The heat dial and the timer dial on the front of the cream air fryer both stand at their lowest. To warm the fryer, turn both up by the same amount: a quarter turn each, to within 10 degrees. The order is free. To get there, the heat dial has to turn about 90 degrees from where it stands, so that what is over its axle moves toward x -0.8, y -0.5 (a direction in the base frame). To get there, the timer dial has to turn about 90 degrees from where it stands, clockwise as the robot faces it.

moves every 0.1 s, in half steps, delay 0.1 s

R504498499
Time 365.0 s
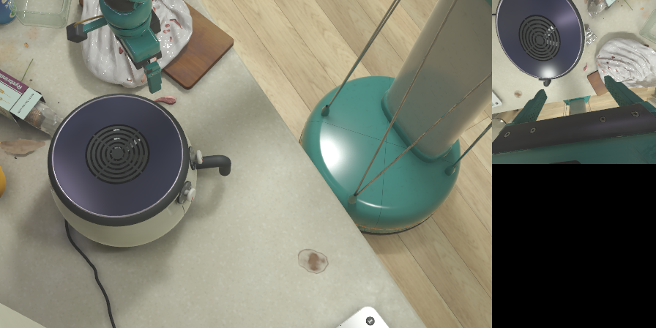C570 R469775393500600500447500585110e503718435

R509506491505494503500
R517518477513486508493
R529530465522478513500e541492433
R538534456529470516486e552516413
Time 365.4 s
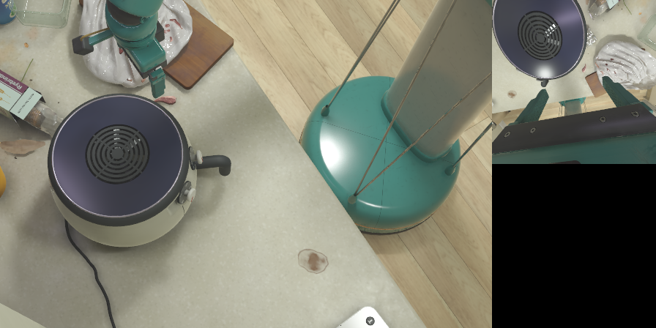C570 R470778390497600506441493581103e505716431

R541538447535460521500e568532399
R544540441540454524483e582540389
R550542440542452526500e593546393
R552542442543452528485e600552400
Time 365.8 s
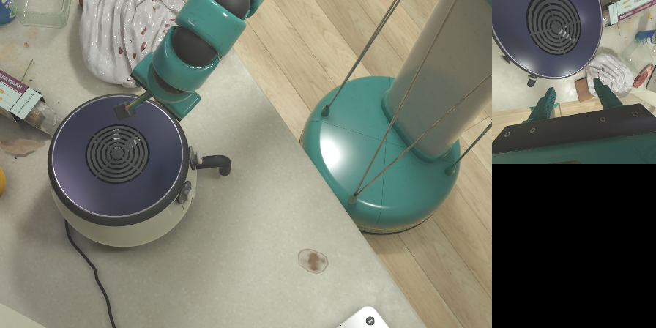C570 R478787379477593528424465556072e519722411

R552540442543450528500e605544403
R556540439543450528490e611536405
R560540439543450528500e615538414
R563540436543448528500e616552426
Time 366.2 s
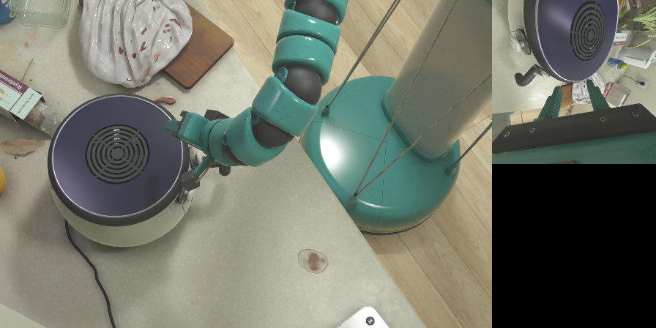C570 R489796367449575541421440513046e540731392

R561540434542448526500
R555542437541448528500
R544546441541448528500
R532550445541450528497
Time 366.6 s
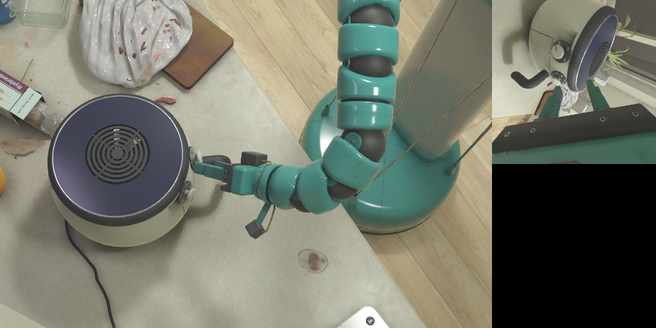C570 R500805354422550536438429465046e563744378

R519550451540454524500
R506550461537458521500
R500540474529468516500
R502528484518478510500
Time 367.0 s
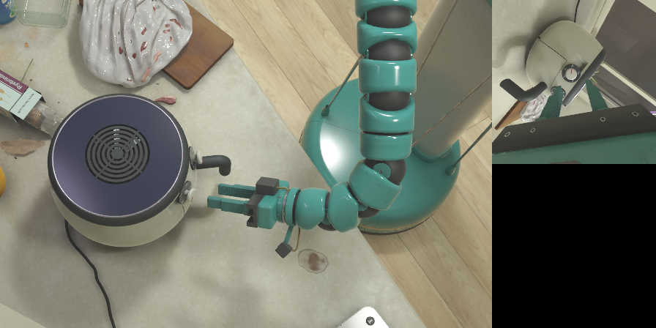C570 R503816345406528520466436431043e575763375

R501514494509488505500
hold
R502500502
hold
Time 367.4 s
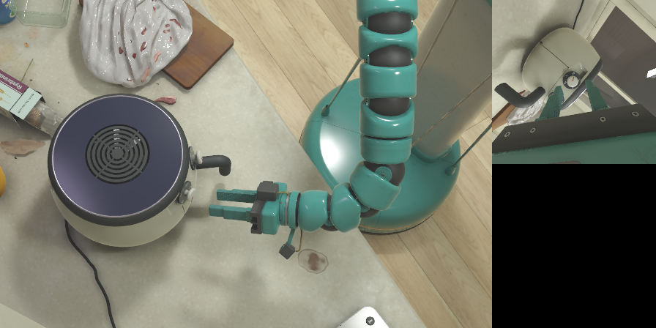C570 R503818343404524515473440425043e576768375

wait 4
R503498504
hold
hold
R498498502
R485500510
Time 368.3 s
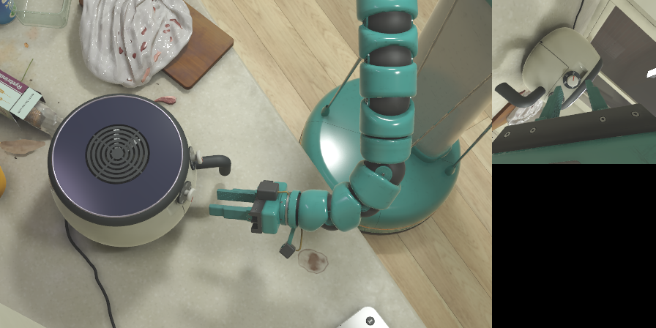C570 R503818343404524515473439425043e576768375

R468504519
R461506520500498500500
R460504516
R467504509
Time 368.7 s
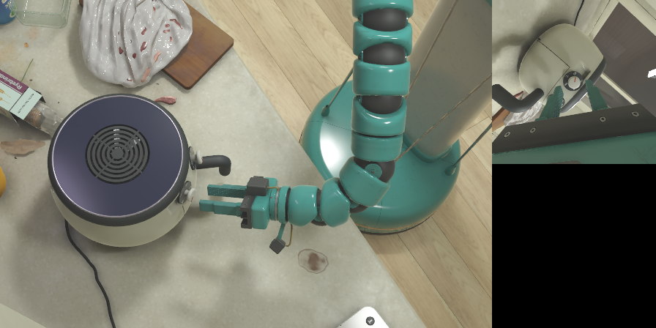C570 R497820346404524515473440425043e572767376

R477504506
R484502504
R490500503
hold
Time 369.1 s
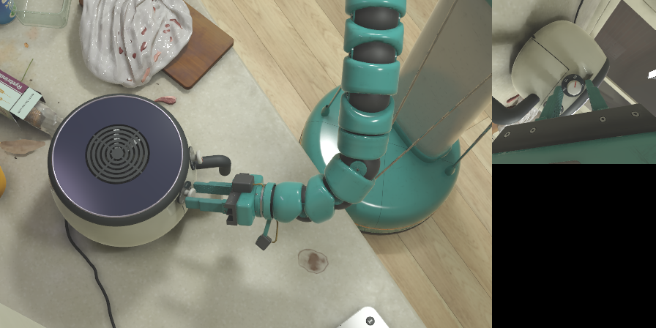C570 R491821347404524514474440425043e568768377

hold
R502498502500500500475
hold
hold
hold
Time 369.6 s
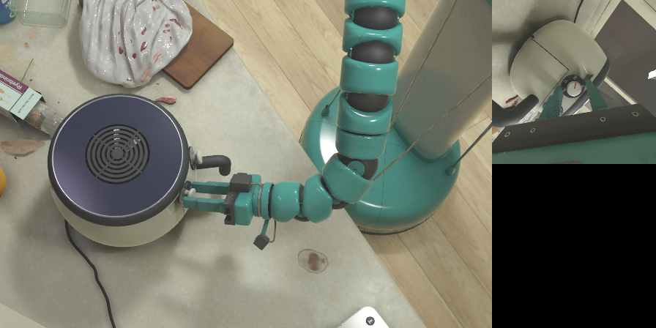C570 R490821347404524514474440425040e568768377

hold
hold
R502498502498502500492
R502498502486504502500
R502498502470508504500
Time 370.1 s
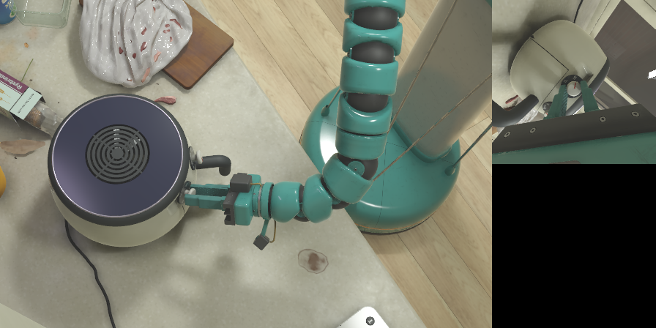C570 R490821347404524514474439425026e568768377

R500498502456512507500
R500498502446516506500
R500498502440516505500
R502498502440516507500
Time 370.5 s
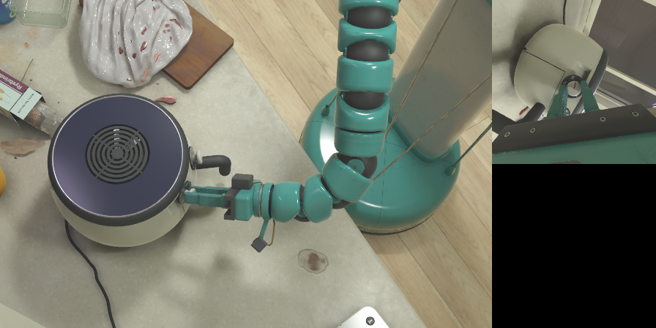C570 R490821347404523514473420447026e567771380

R502498502440516507500
R500498500440514507500
R500498500440514507500e504550526
R502498500440514507500
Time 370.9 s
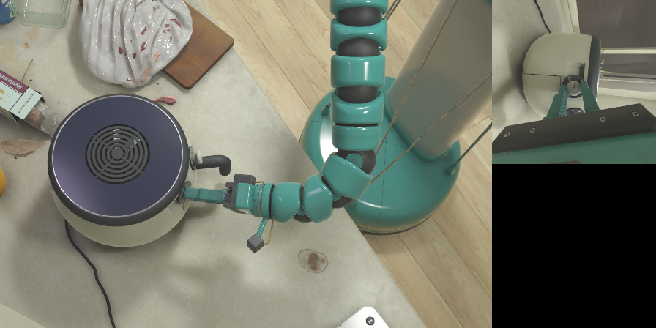C570 R490821348404523515475404489026e566778385

R502498500439514509500
R502498500441514509500
R502496500441514509500
R502496500443514509500
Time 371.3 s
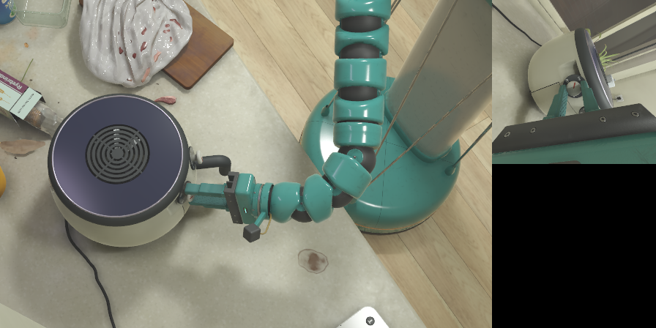C570 R490821348404524515482407533026e570790388

R504496499451512507500
R504496499460508506518
R504494499478504503500
hold
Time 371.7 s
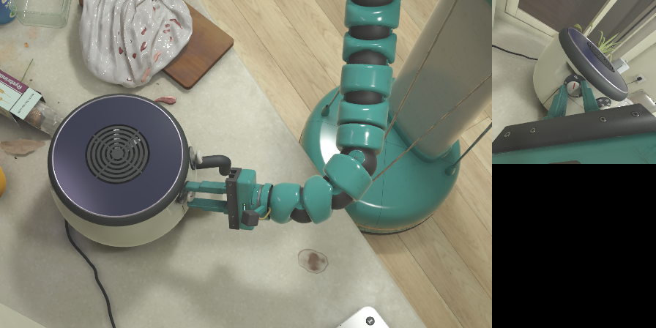C570 R490821348404524515491424565026e573795388

hold
hold
hold
hold
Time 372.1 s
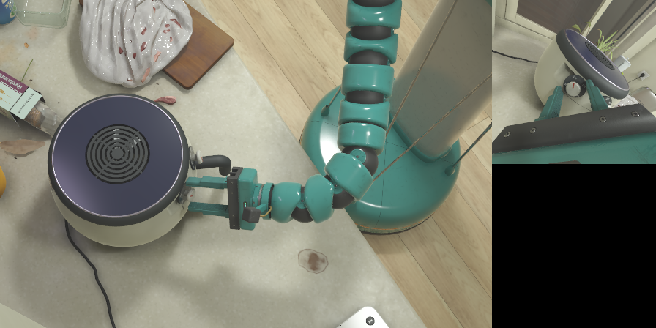C570 R490821348404524515492426567044e573795388

hold
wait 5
R518496499
R534492499498498500500
R550488507496492501500e547528527
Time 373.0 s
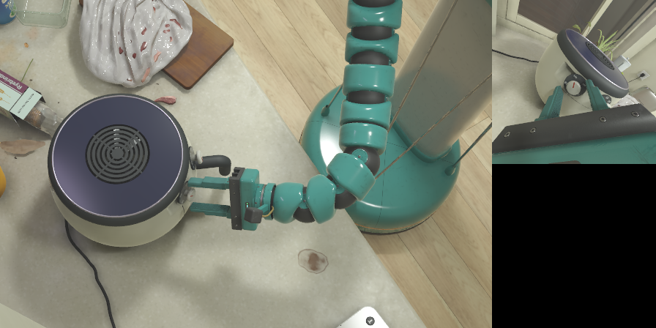C570 R493820347404524514492426567044e574795388

R558488520496488503500e566544547
R554490534496486503500e575550556
R541494546494486503500
R531498558495486505500
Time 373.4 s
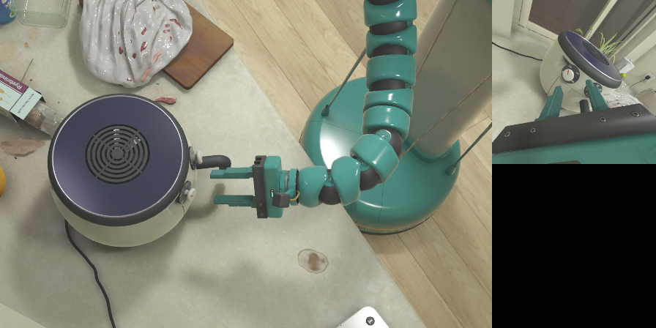C570 R503818352403524505486429569044e587803397

R524500565495484505500
R518500566497484505500
R510500553497490505500
R506500529499494504500
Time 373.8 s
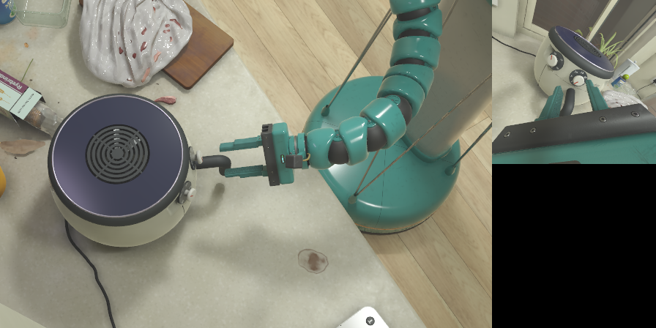C570 R507818365403523493479431569044e602811412

hold
R504500501
hold
hold
